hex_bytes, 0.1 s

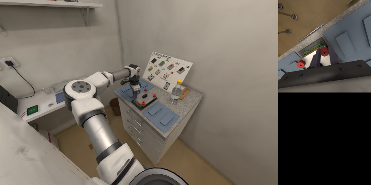R -34 494 553, 0 100 0, -39 -1 92, 26. Base. Camera 556, 0 64 77, 100 0 0

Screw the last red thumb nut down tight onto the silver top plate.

8008008007FF7FDA9CDB8800800800
